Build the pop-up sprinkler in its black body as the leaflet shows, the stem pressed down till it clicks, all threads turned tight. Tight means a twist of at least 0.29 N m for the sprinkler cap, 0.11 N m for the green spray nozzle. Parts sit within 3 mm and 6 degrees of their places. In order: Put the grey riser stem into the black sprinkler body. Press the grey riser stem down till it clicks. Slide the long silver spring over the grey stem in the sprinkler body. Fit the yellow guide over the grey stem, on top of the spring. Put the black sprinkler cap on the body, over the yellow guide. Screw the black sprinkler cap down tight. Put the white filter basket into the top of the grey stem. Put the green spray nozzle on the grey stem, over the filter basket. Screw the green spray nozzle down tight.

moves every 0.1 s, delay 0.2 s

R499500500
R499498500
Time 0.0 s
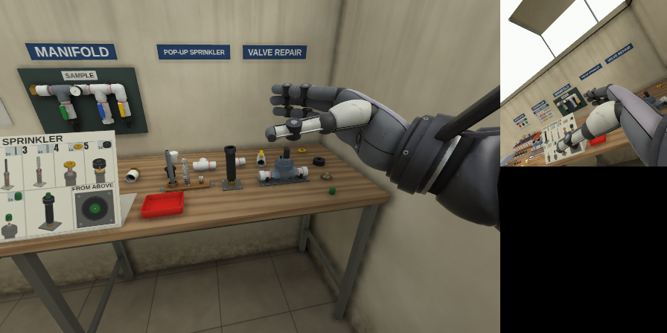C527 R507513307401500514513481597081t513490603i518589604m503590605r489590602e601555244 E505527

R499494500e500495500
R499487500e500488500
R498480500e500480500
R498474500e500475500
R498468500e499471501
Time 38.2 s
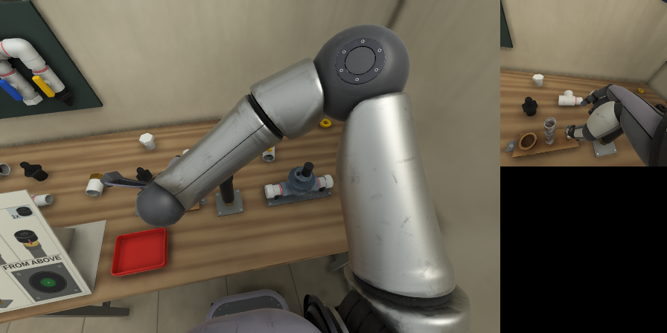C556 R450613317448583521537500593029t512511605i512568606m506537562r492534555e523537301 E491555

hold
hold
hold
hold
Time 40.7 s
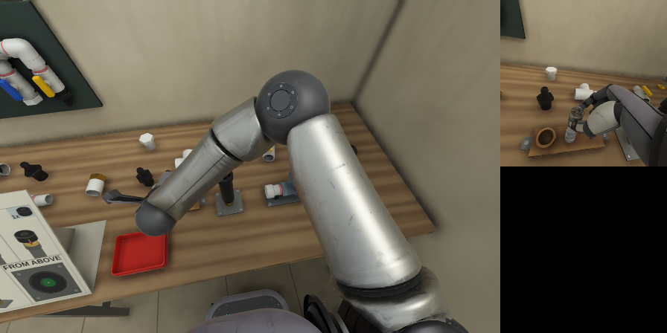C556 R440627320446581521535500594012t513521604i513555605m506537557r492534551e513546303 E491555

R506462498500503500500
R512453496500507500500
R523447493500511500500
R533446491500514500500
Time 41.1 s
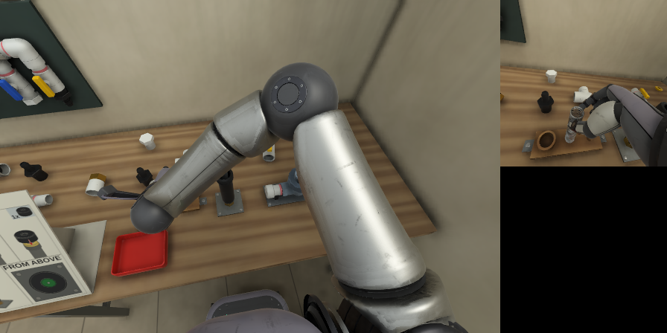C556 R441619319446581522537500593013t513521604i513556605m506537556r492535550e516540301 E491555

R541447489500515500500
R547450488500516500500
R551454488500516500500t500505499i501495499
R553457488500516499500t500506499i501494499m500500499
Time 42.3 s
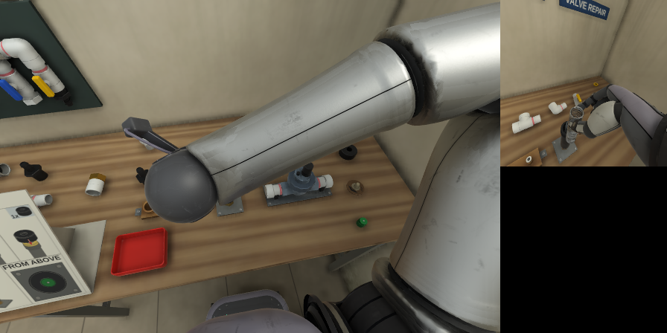C556 R485579314462581545576500566012t512522604i513555605m506538553r492536547e553521288 E491555

hold
R500499501500501500500
R500499499
hold
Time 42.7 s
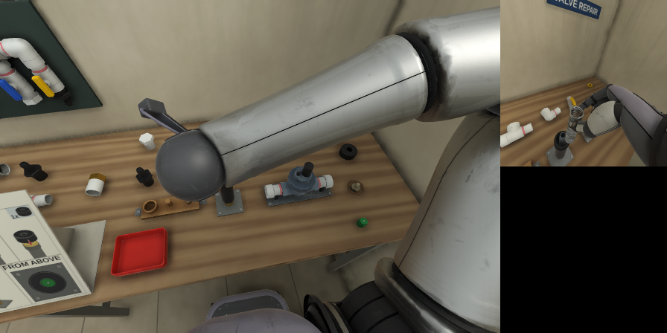C556 R487579318465581546579499562012t512522604i513555605m506538553r492536547e554521288 E491555

R498500501
R494501506
R490503512
R489506512
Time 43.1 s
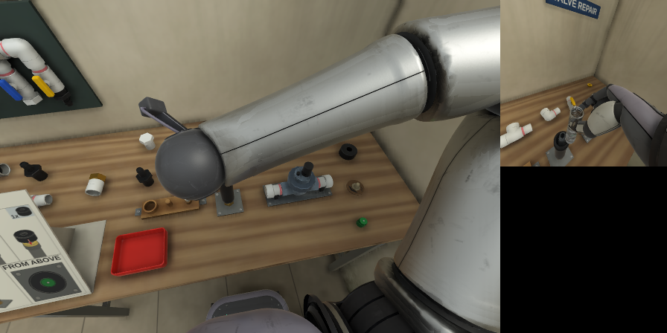C556 R487579319465581546579499561012t512522604i513555605m506538553r492536547e554522288 E491555

R491508509
R495511505
R498512501
hold
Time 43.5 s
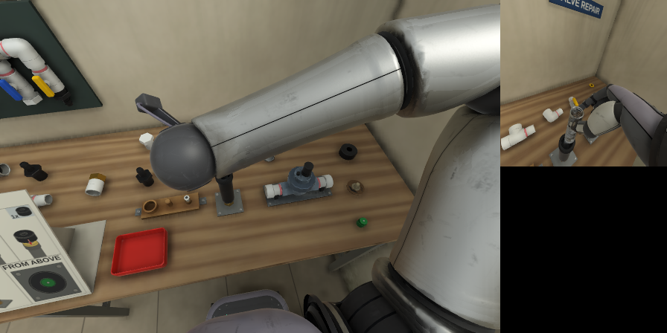C556 R484581322465582546579499561012t512522604i513555605m506538553r492536547e551523290 E491555

hold
hold
hold
R499500500
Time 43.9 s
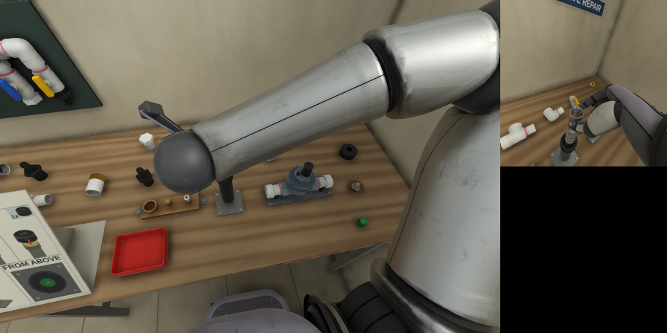C556 R484583322465581546579499561012t512522604i513555605m506538553r492536547e550523291 E491555

hold
R499502500
R499510499
R499521499
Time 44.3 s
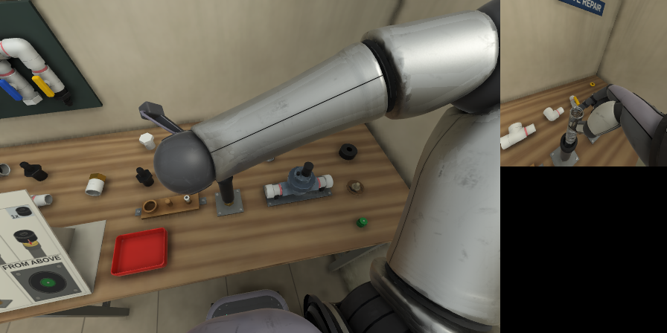C556 R484584322465581546579499561012t512522604i513555605m506538553r492536547e550523291 E491555

R499534500
R499543500
R500548500
R500550499e480521520
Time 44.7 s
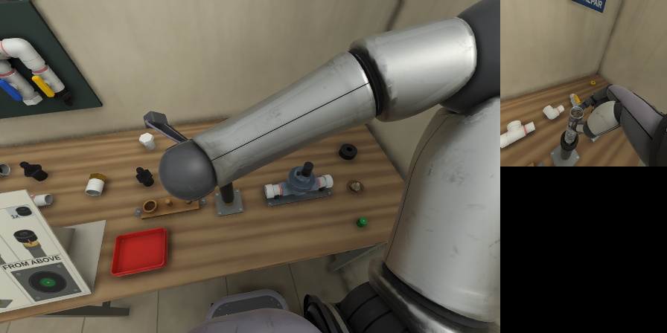C556 R484591323465581546579499561012t512522604i513555605m506538553r492536547e547526294 E491555

R500546499
R500539499
R499527499
R499516499t501506499i501493498
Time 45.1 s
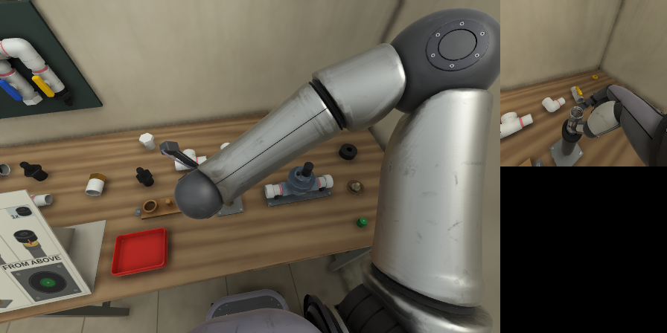C556 R484606323465581546579499561012t512522604i513555605m506538553r492536547e541532300 E491555

R500508499t500502500i500498500
R500504500t500499500i500501500
Rt500498500i500502500
Rt500497500i500503500
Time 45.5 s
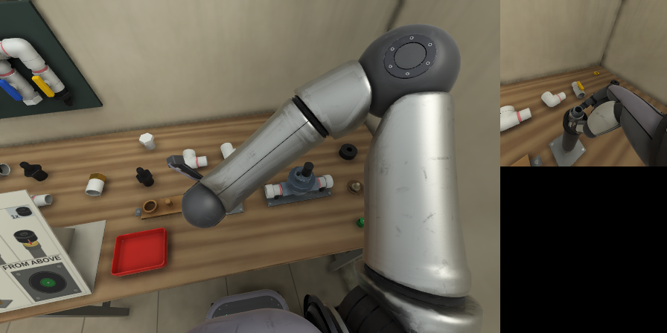C556 R484612322465581546579499561013t512521604i513555606m506538553r492536547e539534301 E491555

Rt499495500i500505500
Rt499494500i500508500m500499504r500499504
Rt499493500i500506500m500500505
Rt499493501i500502500m500500505r500499505
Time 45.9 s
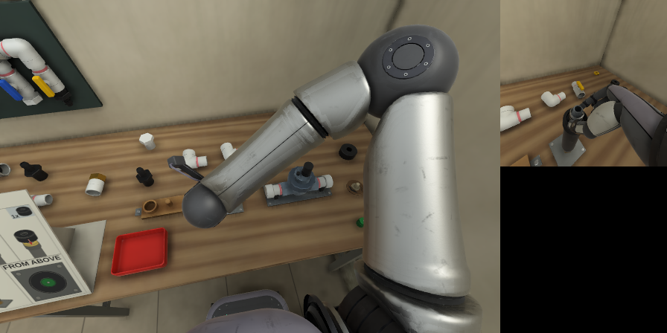C556 R484612323465581546579499561017t513519604i513559606m506538553r492536547e539534302 E491555

Rt499493501m500500505r500499505
Rt499493501
Rt499500500m500499503
R499499499t500504500r500500501
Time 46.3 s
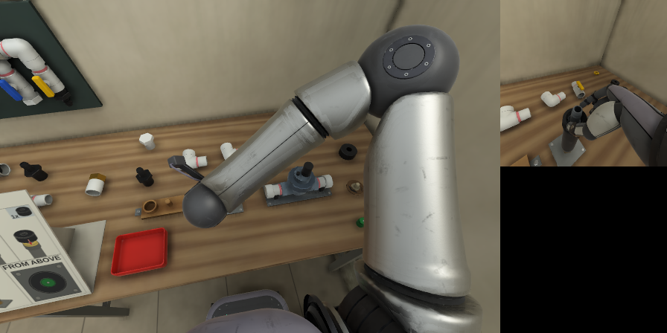C556 R484612323465581546579499561025t513513605i513563606m506537560r492534554e538534302 E491555

R499493499
R499481499
R503470502t500501500
R509462506500502500500
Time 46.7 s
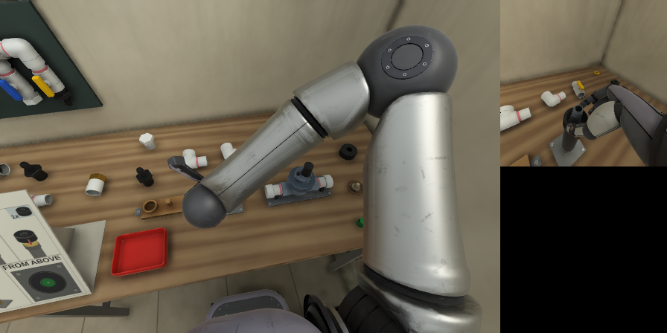C556 R484611322465581546579499561022t512515605i513563606m506537562r492534555e539533301 E491555

R520464514500503500500t500499500i500501500
R534471525501505500500
R546483534501506500500t500498500i500502500
R553494539501507501500
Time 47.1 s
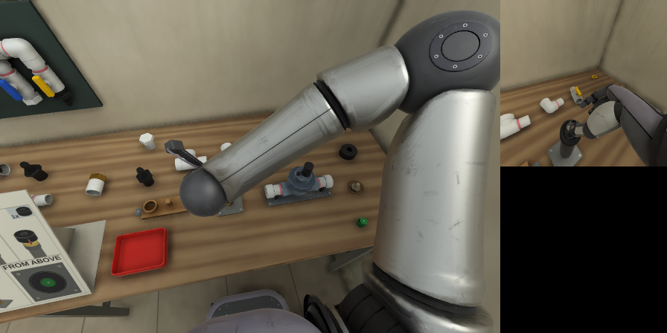C556 R488600325466581547580499560022t512515605i513563606m506537562r492534555e549529297 E491555

R556502541501508501500t500497500i500503500e552516490
R557508541501508500500e548520491
R556512541501508500500t500497500i500503500
R556515541501508500500
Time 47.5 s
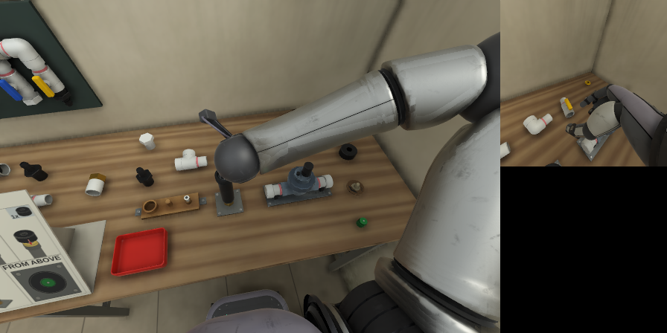C556 R504598338469581550584500554026t512513605i513566606m506537562r492534555e566532293 E491555

R555517541501508500500t500498500i500502500
R555519541501507500500
R554521541501507500500t500498500i500502500
R553522541501507500500
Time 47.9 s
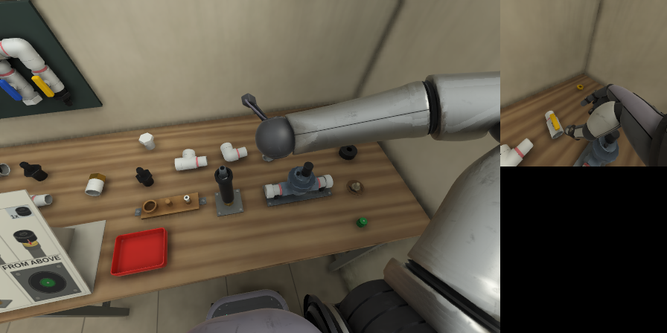C556 R522603351473580553589500546029t512511605i513568606m506537562r492534555e577539290 E491555

R553523541501508500500t500498500i500502500
R553524541501508500500
R552526540501508500500t500497500i500502500
R551527540501508500500e504521507
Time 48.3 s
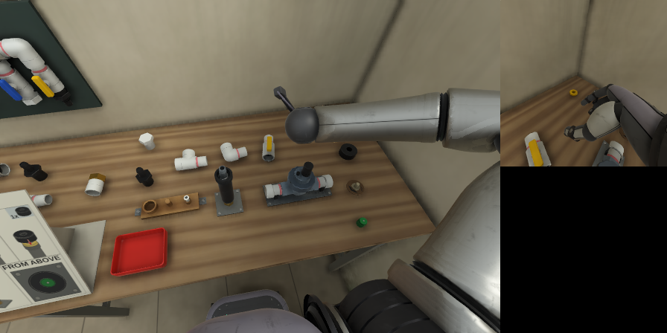C556 R539610364477580555592500539032t512509605i513570606m506537562r492534555e582545289 E491555

R550528540501508500500t501497500i500503500
R550529541501507500500i500502500
R548531541501507500500t500498500i500502500
R546533541501507500500
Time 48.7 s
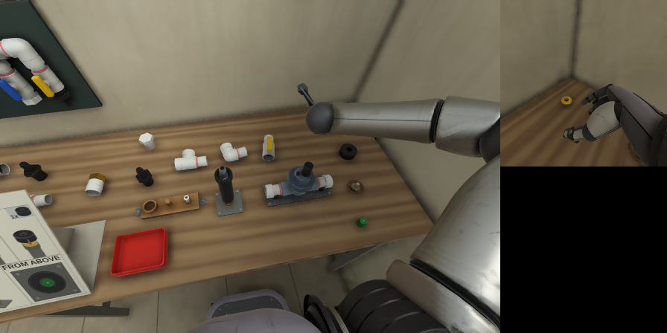C556 R556619377481579558595500531036t512506605i513573606m506537562r492534555e582551292 E491555

R542536540501508500500t500498500i500502500
R537540540501508500500
R527541536501506500500
R514541529
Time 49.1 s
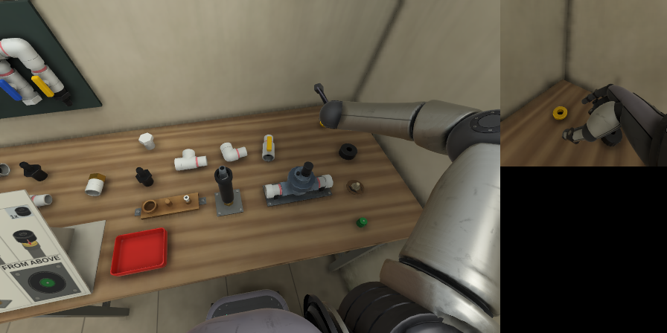C556 R571630390486579559597500523039t512504605i512575606m506537562r492534555e577560299 E491555

R504532519
R498520510
hold
hold
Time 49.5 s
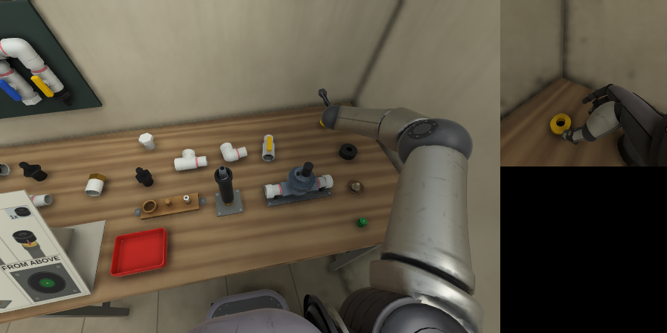C556 R577642399488579560598500519040t513503605i512575606m506537562r492534555e569570305 E491555

hold
hold
R497506503
R495512506t500502500i500497500
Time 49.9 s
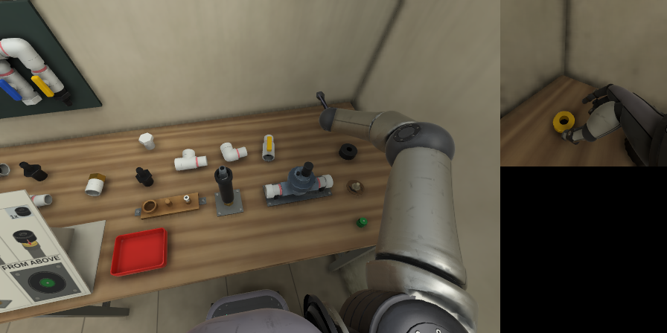C556 R577644400488579560598500519040t513503605i512575606m506537562r492534555e568570306 E491555

R494517509t500501500i500498500
R493517511t500501500
R495516511t500506500i500494500m500500499r500500499
R496513509t500502500i500496500m499500500r500500501
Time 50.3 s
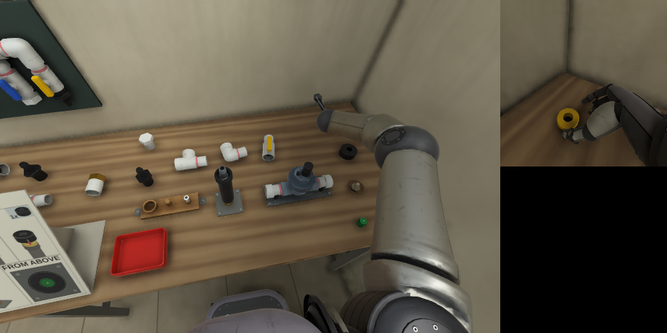C556 R575648403488579560598500519038t513504605i513573606m506537562r492534555e564576308 E491555

R497508506t500502500i500496500
R498504503t500502500i500496500m500500501r500500501
R499501501
Rt500503500i500495500
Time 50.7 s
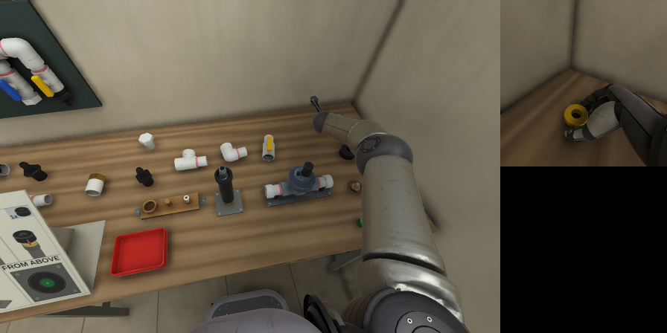C556 R574652405488579560598500519032t513508605i513568606m505536562r492534556e559581309 E491555

Rt500503500i500495500
Rt500503500i500494500
Rt500503500i500494500
Rt500502499i500496499
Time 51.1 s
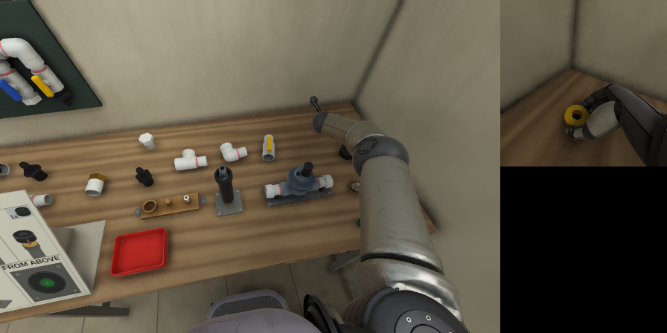C556 R574652406488579560598500519026t513511605i513562606m505536562r492534556e559582309 E491555

Rt500508499i501492498m500500499r500500498
Rt501514498i502488497m500500497
Rt501516498i502486497r500500497
Rt501516498i502485497m500500497
Rm500500497r500500498
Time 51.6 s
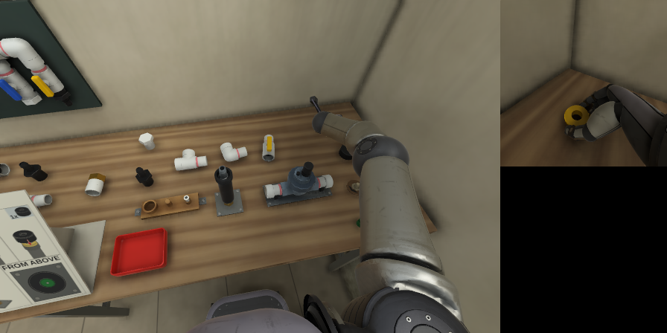C556 R574652406488579560598500519024t513511604i513560605m505537561r492534554e559582309 E491555

R499498499r500500498
Rm500500497r500500498
hold
Rm500500497r500500498
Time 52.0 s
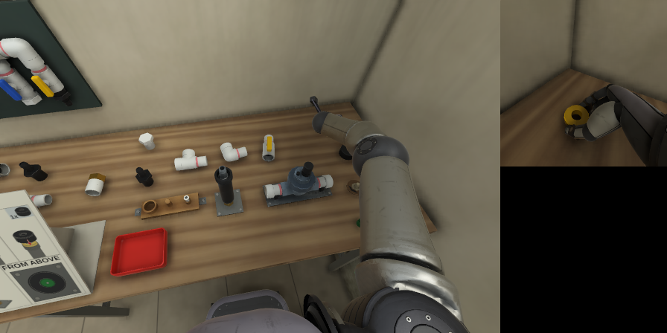C556 R574652406488579560598500519024t513512605i513560606m505537557r492534551e559582309 E491555

hold
hold
R500486499m500501498r500501498
R498472499
R490456500500498500500
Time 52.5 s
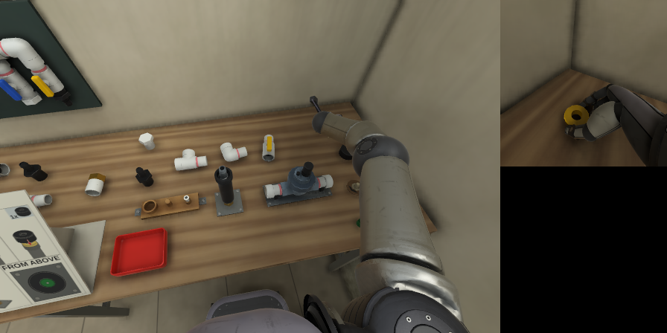C556 R574652406488579560598500519024t513512605i513560606m506537554r492534549e559581309 E491555

R480448499500496500500
R468445490500494500500t502516497r500501499
R460448478500493500500
R455453465500493500500e526454481
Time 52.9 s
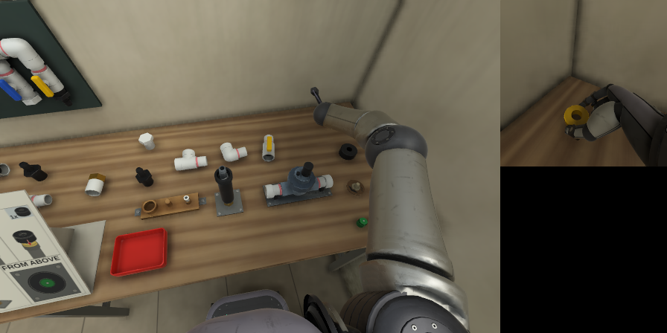C556 R571640406487579560598500521025t513512605i513560606m505538552r492535548e563569308 E491555

R454458456500493500500e526459479
R453462451500492500500
R452466448500492500500
R452470446500492500500
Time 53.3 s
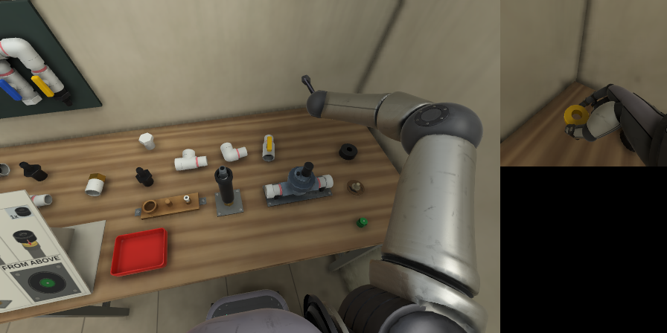C556 R557625396482579559596500529024t513512604i513560606m505538552r492536547e571555302 E491555

R452472444500492500500
R453474443500492500500
R453476442500492500500
R453478442500493500500
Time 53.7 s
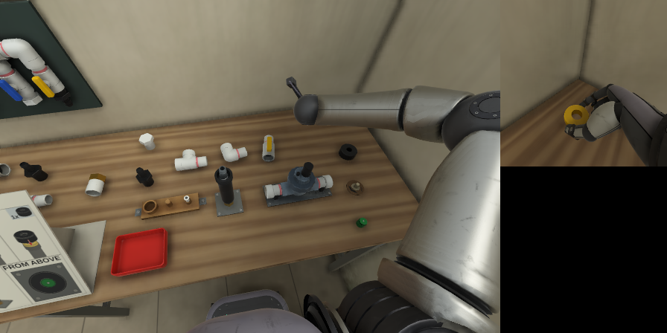C556 R542616379477579557593500537024t513512604i513560606m505538552r492536547e576547296 E491555

R453480441500493500500
R453482441500493500500
R453483441499492500500
R453484440499492500500e484484500
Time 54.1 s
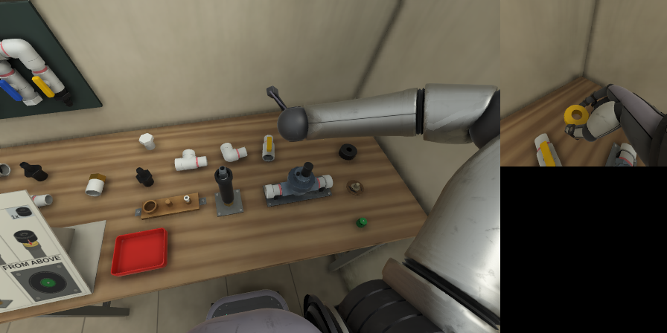C556 R528609361473578556590500544024t513512604i513560606m505538552r492536547e575541293 E491555

R453485440499492500500e479483502
R453487440500493500500e472483504
R453488440500493500500e465482506
R452491440500493500500
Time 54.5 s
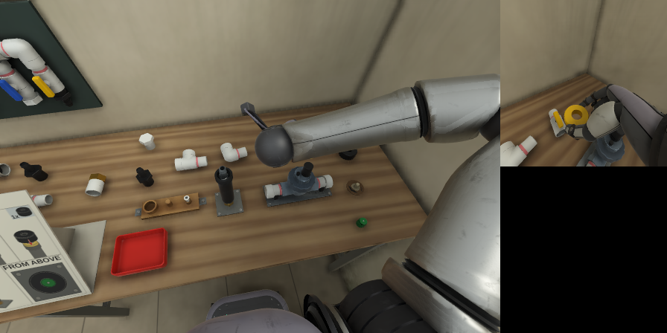C556 R513604343468578553586500552024t513512604i513560606m505538552r492536547e569535293 E491555

R452493442499492500500
R456499449499493500500
R462502460499494499500
R474504474
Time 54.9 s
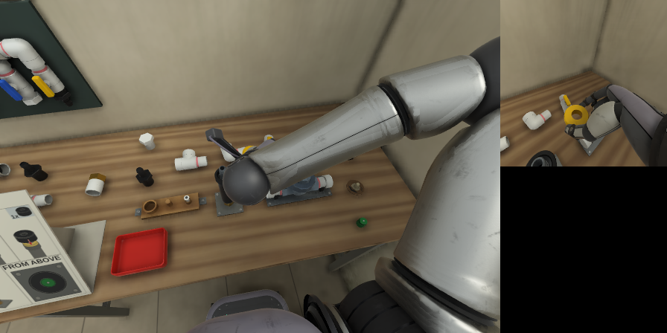C556 R498601324464578551581500558024t513512604i513560606m505538552r492536547e555530296 E491555

R485503486500498500500
hold
R498500498
hold
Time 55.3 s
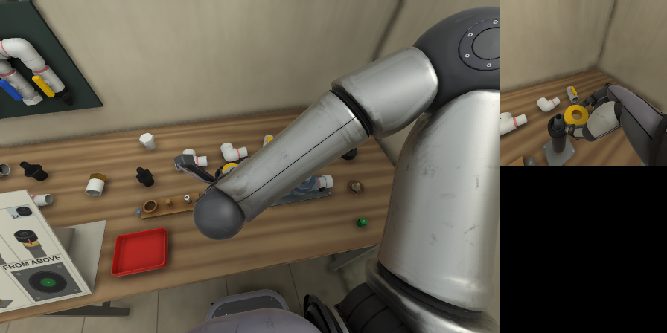C556 R490602316462579549579499561024t513512604i513560606m505538552r492536547e547529297 E491555

hold
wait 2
R499500501
hold
hold
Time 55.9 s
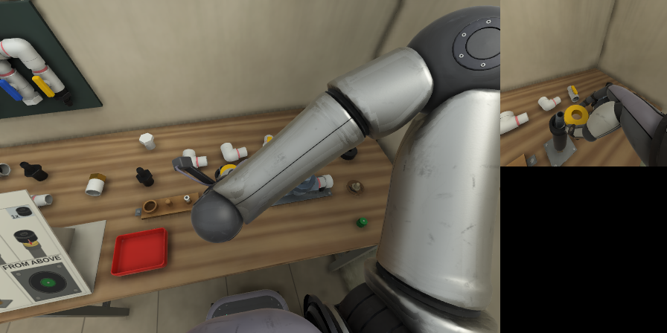C556 R490602316462579549579500562024t513512604i513560606m505538552r492536547e547529297 E491555

hold
hold
R493501507
R487503514
R484505518t502515498i501485496
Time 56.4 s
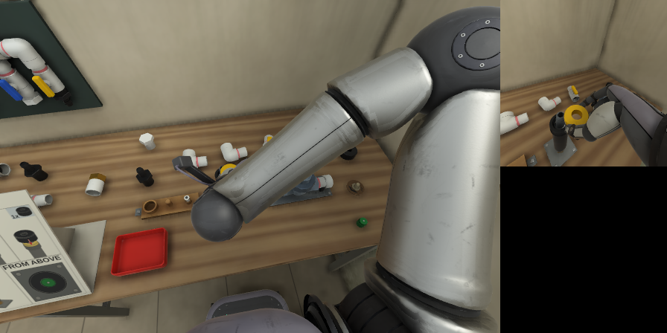C556 R489602317462579549579500562024t513512604i513560606m505538552r492536547e546529297 E491555

R485507517
R490509511
R495512505
R498515501
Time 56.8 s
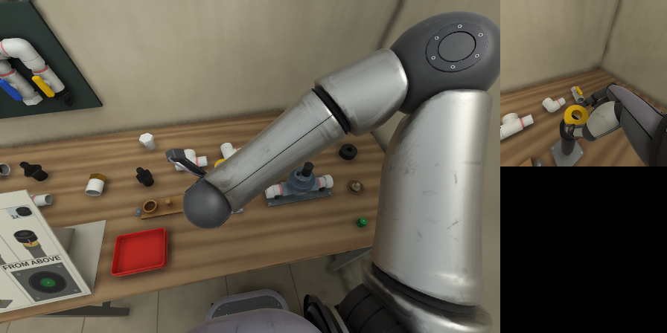C556 R485604322462579549579500562025t514512604i512560605m505538552r492536547e543531299 E491555

R499518500
R499519500
R499518500t499516498
R499513499
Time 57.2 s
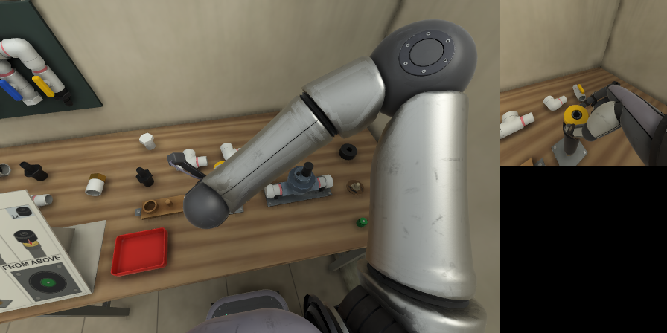C556 R484609323462579549579500562025t515512604i512560605m505538552r492536547e540533301 E491555

hold
hold
hold
hold
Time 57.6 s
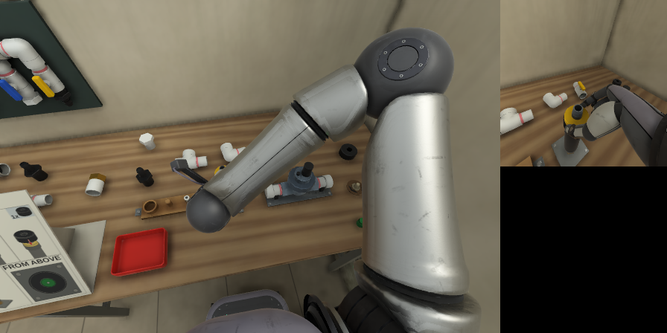C556 R484613323462578549579500562025t513512605i512560605m505538552r492536547e538535302 E491555

Rt500508499i501492498
Rt500499500i499500500
Rt500498500i500501500
R500499500t500497500i500502500
Rt500497500i500503500
Rt500493500i500511500m500499502r500499502
Rt500496500m500499506r500499504
Rt499500500i501506500m500498506r500499504
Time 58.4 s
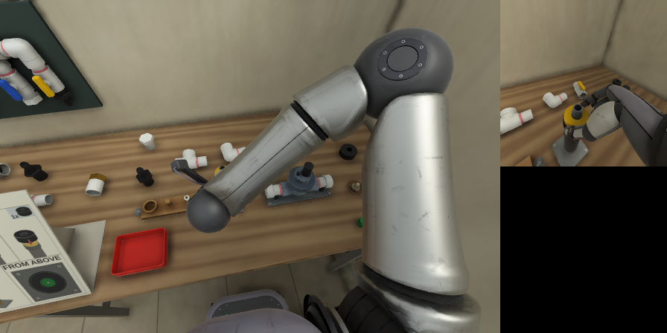C556 R485613323462579549579500562030t513508605i512564606m505538552r492536547e539535302 E491555

R499497499m500499506r500499505
R499487499m500500504r500499505
R500475500m500501504
R506463503499500499500
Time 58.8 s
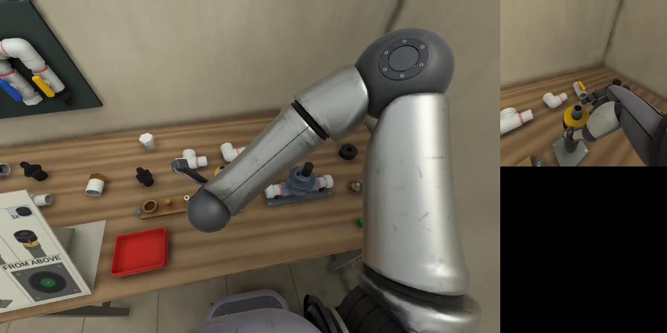C556 R484612323462579549579500562035t512506605i513572606m505536560r492534552e539534302 E491555

R514458506497500498500t500499500i499501500r500500501e538484483
R531463514495501496500e554490482
R547472522493501495500t500498500i500502500
R559484529491501494500
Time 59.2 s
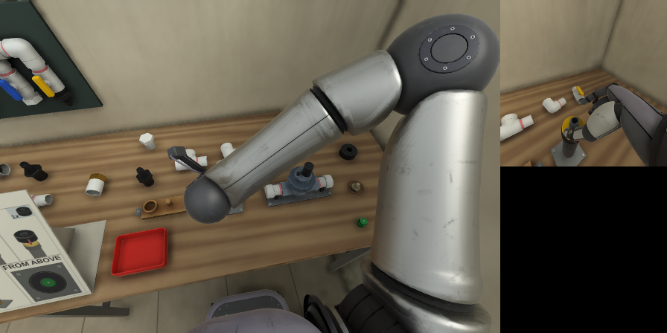C556 R487601324463580547579500562035t512507605i512572606m505537563r492534555e549529297 E491555

R565494532491501493500t500498500
R566501532491501493500
R566507532491502493500t500498500i500502500
R566510532491502493500
